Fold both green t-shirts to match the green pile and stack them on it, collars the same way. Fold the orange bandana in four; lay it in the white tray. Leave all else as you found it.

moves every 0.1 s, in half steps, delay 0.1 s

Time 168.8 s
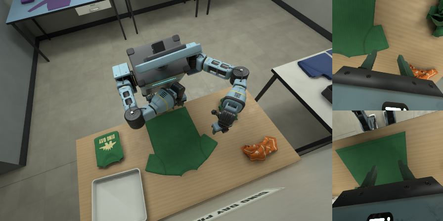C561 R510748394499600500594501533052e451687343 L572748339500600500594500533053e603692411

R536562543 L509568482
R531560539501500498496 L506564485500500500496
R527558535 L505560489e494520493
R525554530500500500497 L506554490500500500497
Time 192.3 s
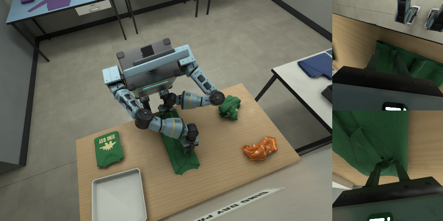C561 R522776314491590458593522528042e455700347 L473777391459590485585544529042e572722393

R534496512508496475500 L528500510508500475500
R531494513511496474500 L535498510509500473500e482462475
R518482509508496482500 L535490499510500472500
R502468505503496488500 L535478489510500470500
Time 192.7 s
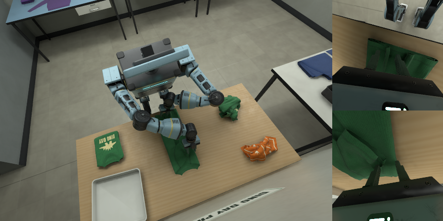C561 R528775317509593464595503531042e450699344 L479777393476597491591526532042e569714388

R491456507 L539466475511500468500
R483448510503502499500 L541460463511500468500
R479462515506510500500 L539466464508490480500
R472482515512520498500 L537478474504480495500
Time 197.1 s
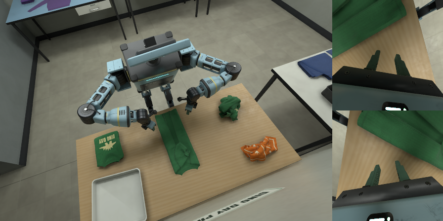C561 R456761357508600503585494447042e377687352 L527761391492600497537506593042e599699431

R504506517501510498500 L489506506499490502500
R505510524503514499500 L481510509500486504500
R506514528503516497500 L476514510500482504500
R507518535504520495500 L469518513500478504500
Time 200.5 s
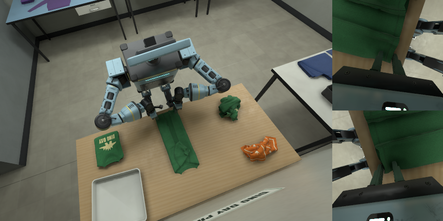C561 R464782389523597499531491405017e390709348 L500782403483597485466509594017e587722419

R501504492500500500494 L503504493500500500495
R504504491 L504504491
R503504493500500500494 L504504491500500500494
R503504488500500500494 L505504487500500500494
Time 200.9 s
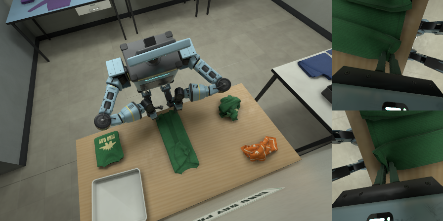C561 R465782387523597498532491406004e390709348 L501782401483597484467509594005e587722420

R504504486 L505506487
R503504488 L504506491
hold
R500504496500500500490 L502506496503500499490
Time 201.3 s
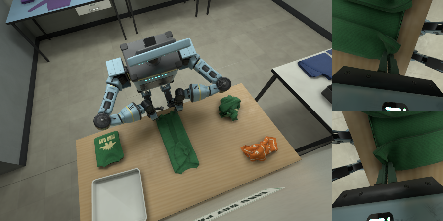C561 R465782386523597499532491406004e389708348 L501782400483597484467509594005e587721420

hold
hold
hold
R500492496 L502494496
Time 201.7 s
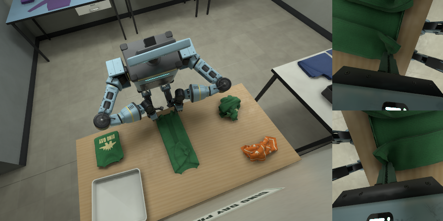C561 R465782386523597499532491406003e389708348 L501782400483597485467508594003e587721419

R499478493 L503480493
R499466491 L501468492e504474491
R501458492 L502460490498500499500e503466488
R504446484497500501500 L504448484496500498500
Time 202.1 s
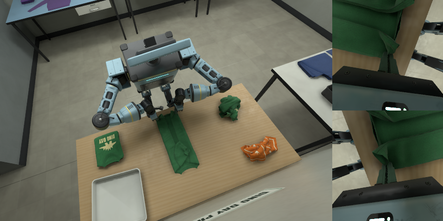C561 R465776384523597499532491406003e388704348 L502775398483597485467509594003e588716418

R508438475496500500500e496448498 L508440475494498498500
R512434466494500498500e493444501 L513434464494498498500
R515430459494502498500 L516430457494500498500
R517428449496502498500 L517428449
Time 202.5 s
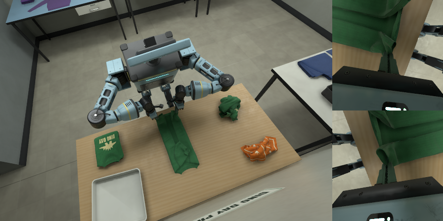C561 R467763378524597495531488406003e386692348 L504763392485597481466513593003e589707417

R520430441 L520430441
R522440437502498501500 L522442436502500501500
R522450436504498502500 L523452434504500502500
R523462440506500502500e506478500 L522462437506500502500
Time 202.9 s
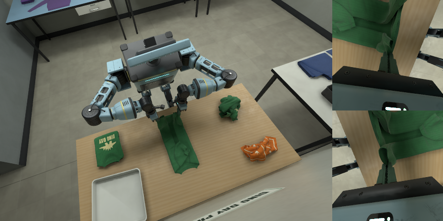C561 R472749365524597495532488406003e385686349 L508749379484597482466512593003e589699417

R520470446506500502500 L518470445506500502500
R518478451506500502500 L515478452506502502500
R515486459506500502500 L515486459506502502500
R512488466504500502500 L513488464504500502500
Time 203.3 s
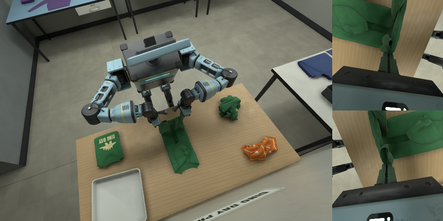C561 R476743354522598500532493405003e388684349 L512743367482597486467507594003e588697415

R509492473 L510492472504500500500
R504496484502500501500 L506496485
L502500496500500500500
L500500500
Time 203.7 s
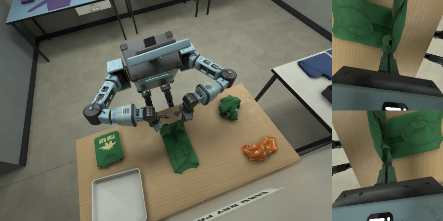C561 R477741349521598502532495405003e389684349 L514741362482598488467505594003e587696414

hold
hold
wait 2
B501500500
B510500500
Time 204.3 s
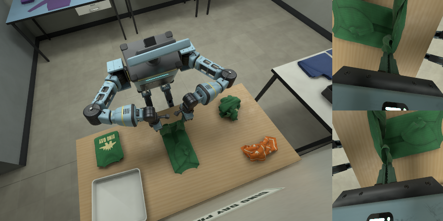C561 R477741349521598502532495405003e389684349 L514741362482598488467505594003e587696414

R501500498 B525500500
B540500500
B548501500
B547501500
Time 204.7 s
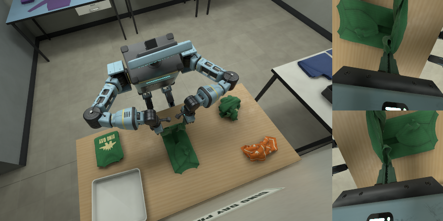C561 R481741338521598502532495405003e394684334 L518741351482598488467505594003e592696399

B538500500
B522500500
hold
hold
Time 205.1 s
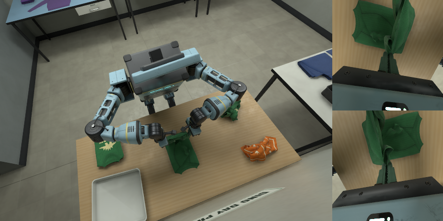C561 R486742323521598503532496405003e398684324 L523742336482598489467505594003e596696389

hold
hold
hold
hold
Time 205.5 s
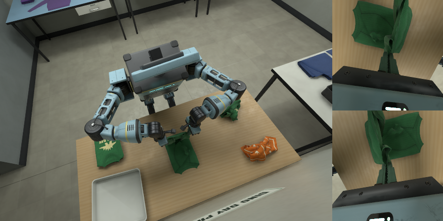C561 R486741325521598502532495405003e398684324 L523741338482598488467505594003e595696389

hold
hold
hold
hold
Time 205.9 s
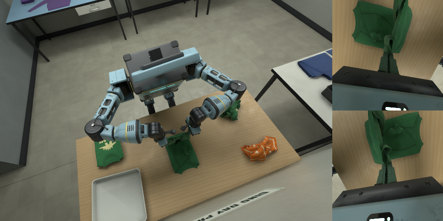C561 R486741325521598502532495405003e398684324 L523741338482598488467505594003e595696389

hold
R504502491502500501500 L504502491502500501500
R507504479504500502500 L508506480504500502500
R510508472507498503500 L510510470507500503500
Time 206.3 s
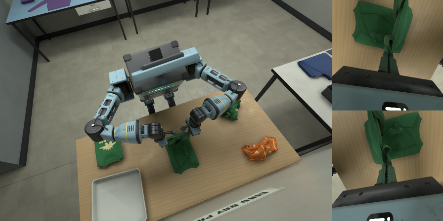C561 R486741323521598503532496405003e399684324 L523741337482598489467504594003e595697389

R512510466508498501500 L513510464507502503500
R514516460510498502500 L515514459510502502500
R517520455509500504500 L517520453510502502500
R520530447509500504500 L518530447511502505500
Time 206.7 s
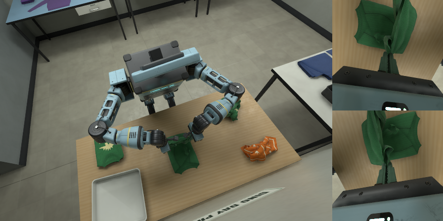C561 R490745314518598511533504406003e404688323 L527745327479598497468496595003e591699385

R520538441511498505500 L521538444511500505500
R520548441512498503500 L519548443512500503500
R519554443512500503500 L519556443512502503500
R518558447509500504500 L518558447509502504500
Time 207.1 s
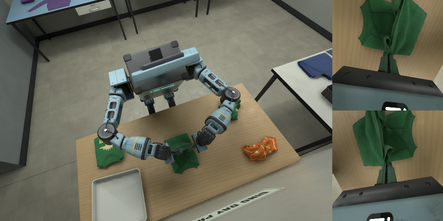C561 R493753303516597519534513407003e415696322 L530753316476597505469487594003e583704378

R517558453507498503500 L517558453507500503500
R513556462506498502500 L513556462506500502500
R510552470506500502500 L510552470506500500500
R507544477 L508544480504500500500
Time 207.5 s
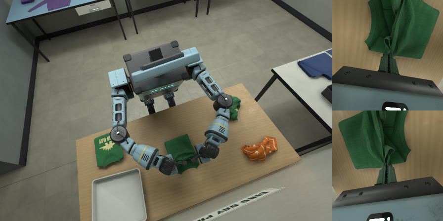C561 R497767293513596526534520408003e428704323 L534767306474596512470480593003e572710373

R505538483502500501500 L506538485504500502500
R503532488502500501500 L504532491
R502526494 L500526494
R502514496 L502516496
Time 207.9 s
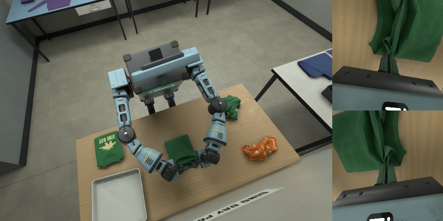C561 R498774291512595528534522409003e433708325 L535774303473595514470478593003e567713371

R501504498
hold
hold
R500500500502500501500
R501502498500500500500 L501500498
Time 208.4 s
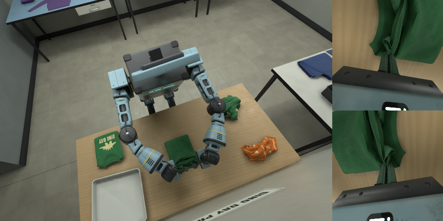C561 R498775290512595527534522409003e434708325 L535775303473595514470478593003e567713371

R503504493496500498500 L503502493498500499500
R503504488494500498500 L503504488494500498500
R503504488494502500500 L504504486493500497500
R504504491494502500500 L504504491
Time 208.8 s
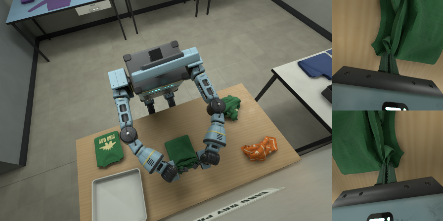C561 R498776288513596525534519408003e434709325 L535776301474596511470481593003e566713370

L502502496498500499500
hold
hold
hold
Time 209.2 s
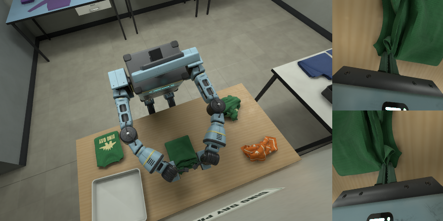C561 R499776288514596523534517407003e434709325 L536776300475596509470483594003e566713370

hold
R500500500500500500510 L500500500500500500510
R500498500500500500508 L500500500500500500508
hold
R500500500500500500497
hold
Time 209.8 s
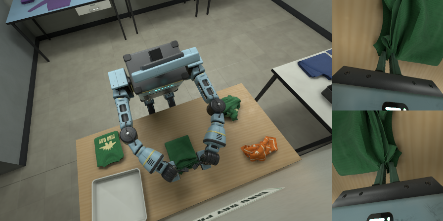C561 R499776288514596523534517407009e434708325 L536776300475596509470483594011e566713370

hold
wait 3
R500500500500500500505
hold
hold
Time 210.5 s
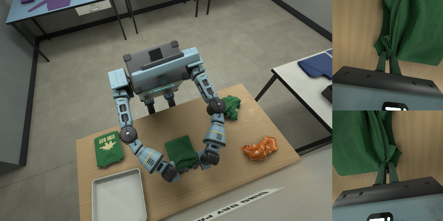C561 R499776288514596523534517407014e434708325 L536776300475596509470483594011e566713370

R500500500500500500496
hold
hold
hold
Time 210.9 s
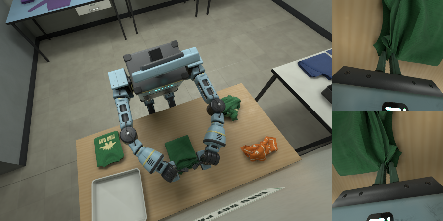C561 R499776288514596523534517407010e434708325 L536776300475596509470483594011e566713370

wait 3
R500500500500500500504
hold
R500500500500500500496
hold
hold
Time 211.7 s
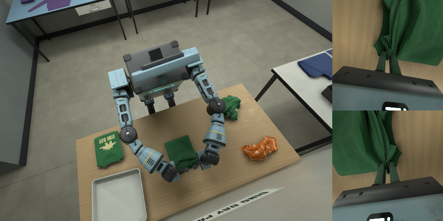C561 R499776288514596523534517407010e434708325 L536776300475596509470483594011e566713370

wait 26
R500500500500500500515 L501500498500500500514
R501498498 L501498498
R501498498500500500526 L501498498498500499524
R502498496498500499500 L501498498
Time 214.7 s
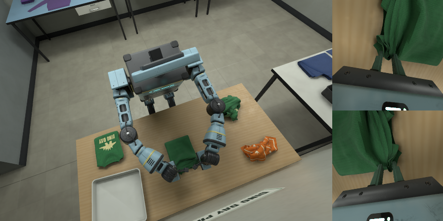C561 R499776287514596523534517407039e435708325 L536776300475596509470483594039e566713370

R503498493494500498500 L503498493494500498500
R509498473487502495500 L509498473487498495500
R515494454481502494500 L517496455481498494500
R513480458477502493500 L515482459477498493500
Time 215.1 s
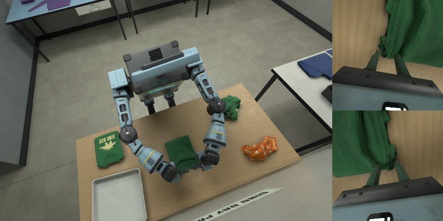C561 R501774281517598512533506406042e435708325 L538775293478598498468495595042e565712370

R510464472477502493500 L510464472477498493500
R501454487483502493500e466464488 L507454488483498495500
R494454498491502496500 L506454500491498496500
R481460503 L508460512
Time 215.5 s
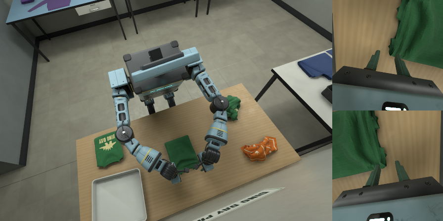C561 R501766278521598501532494405042e429701323 L540766291482598488467506594042e572708372

R472466506498500499500 L509464519498500499500
R464468509 L513468525
R460472514498500499500 L516472530498500499500
R458478513 L517478533
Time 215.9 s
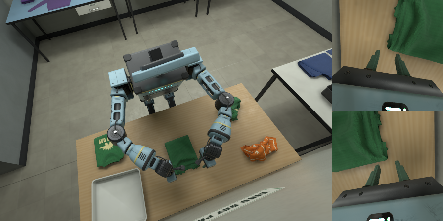C561 R494759280522598499532492405042e418696322 L542759297483598486467508594042e580704377

R458484513 L517484533
R460488514 L515488532500500500500
R462490513500500500500 L511490531
R465494511 L512492529
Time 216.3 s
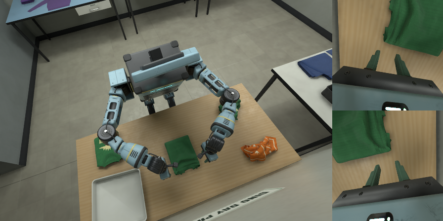C561 R485756283522597499532492405042e407694322 L545756304483598486467508594042e588703382

R469496511 L512496524498500499500
R482498508500500500500 L506498516
hold
hold
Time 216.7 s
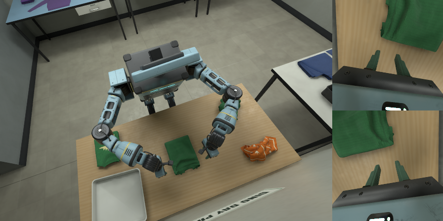C561 R481755284522597499532491405042e402693323 L547755307484597485467509594042e591703385

hold
R500500500 B500501496
B499503484
B499506468
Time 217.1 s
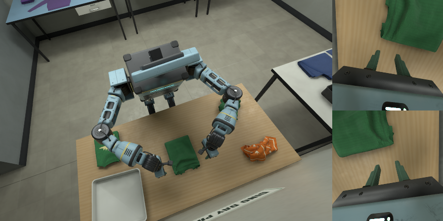C561 R477755285522597498529492405042e400693324 L543756305483597485470509595042e590703383

B498509453
B498511442
L500500500 B498513435
B499513433
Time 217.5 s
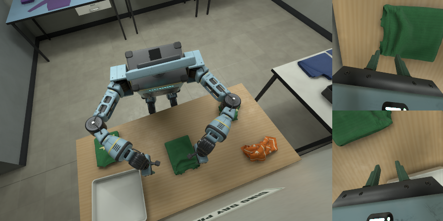C561 R453755288522597494511492401042e386693339 L522755296481597489487509599042e583703366

B499512435
B498511442
B498509453
B499506468
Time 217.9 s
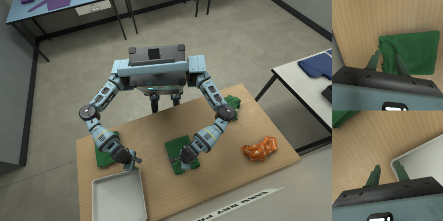C561 R433755294521597491496492400042e374693358 L503755292479597492503509600042e572703349

B500503485
hold
hold
hold
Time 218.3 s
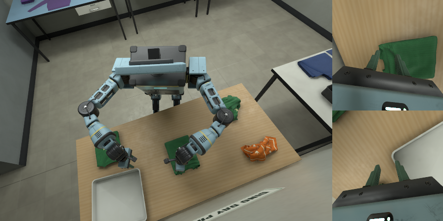C561 R430755295520597491493492401042e372693360 L500756291479597492505509599042e570703346

hold
hold
R508500506499492502500 L501500498501492498500
R517500511497484501500 L501500498503486499500
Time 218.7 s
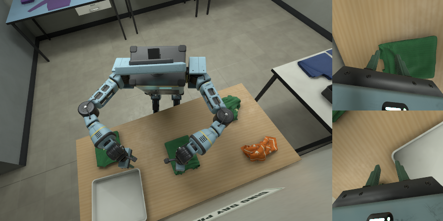C561 R431755296520598491495492400042e372693360 L500756291480598492503509600042e570703346

R522500514497482501500 L501500498503484499500
R521502513499482502500 L501502498503482497500
R522502514498480504500 L499502497503482497500
R522502514497480503500 L499502497503482497500
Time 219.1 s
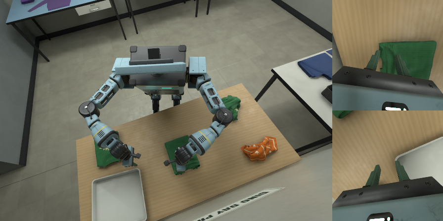C561 R436756298520598492510490401042e374694359 L500756290482598492490506599042e569703346

R524502514497478501500 L501500498503480497500
R524502514497478501500 L501502498503478497500
R526502515497476503500 L501502498503478497500
R526502515497476503500 L501504498503476497500
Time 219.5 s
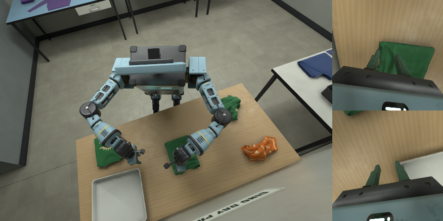C561 R442756302519598493529488405042e376694358 L500756290486599492472504596042e567702345

R527504518497474503500 L499504497503476497500
R527504518497472503500 L499504497504476495500
R529504519497472503500 L499504497504474495500
R532506517497470503500 L501504498504470495500
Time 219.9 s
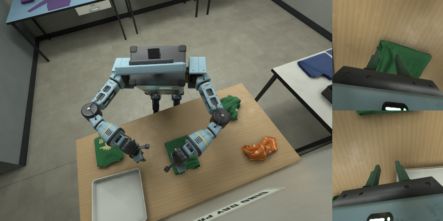C561 R447757305518598494546486412042e378694357 L500757289490599493456502590042e565702344

R532506517496468505500 L500506500506470496500
R532506517496468505500 L498506499505470498500
R531506519497468503500 L500508500504470495500
R533508520497466503500e521496491 L500508500504468495500
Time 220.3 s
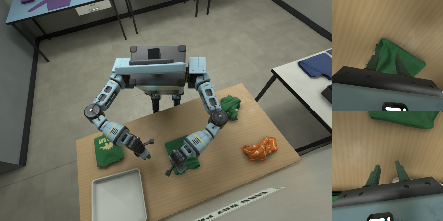C561 R454758309517599496567486427042e383695355 L500758289494600495437500577042e562702343

R533508520496466505500 L498506499506468496500
R534506518496466505500 L498508499506468496500
R532508517497464503500 L498508499504468495500
R532508517495464502500 L498508499504468495500
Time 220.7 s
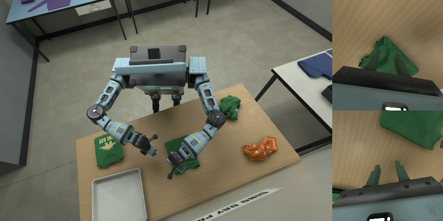C561 R462760313514599497584486448042e388695353 L500760289498600498420500559042e558703342

R530510517495468502500 L498508499504466495500
R530510517495470502500 L497510501502466494500
R528510516495470502500 L498510499500466496500
R528510516494470500500 L498510499498468495500
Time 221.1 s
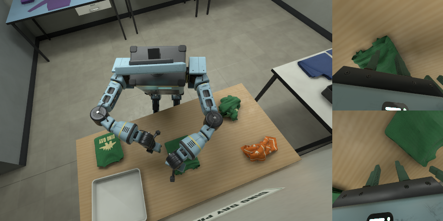C561 R469762318513599497595486473042e392696352 L499762289502600500406502534042e555704342

R527512513494472500500 L498510499498470495500
R525514513496472500504 L496512500500470496503
R523514512496474500500 L497514501500470496500
R521512511496476500500 L497514501500472496500
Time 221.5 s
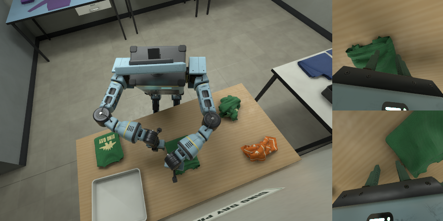C561 R474765320514599496599486493046e396697351 L499765289506600501401506511045e552705342

R521512511495476502500 L497512501500474496500
R521512511496478500500 L497512501499474497500
R518512509496480500500 L498512499499476497500
R518512509496480500500 L498512499500478496500
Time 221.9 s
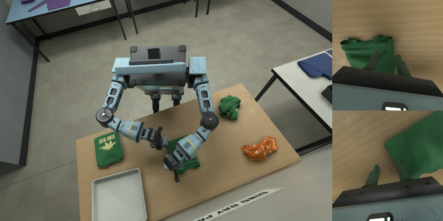C561 R479768322514599495599487510046e399699350 L498768289508600502401508492045e550706341

R516512509496480500500 L497512501500478496500
R514512508497482501500e512500498 L497512501499480497500
R515510506497482501500e514498497 L497510501499480497500
R515510506496482500503 L499510502499482497503e492498499
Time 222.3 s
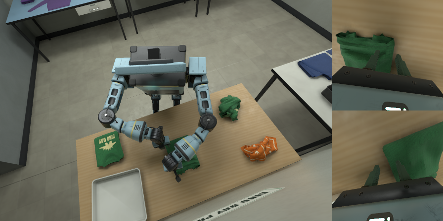C561 R482770324514599494596488525046e402699350 L498770289510599503403511477045e548707341

R512510507496484498500 L499512502499482497500
R511508505498486499500 L497508501499484497500
R507508503 L497508501501490498500
hold
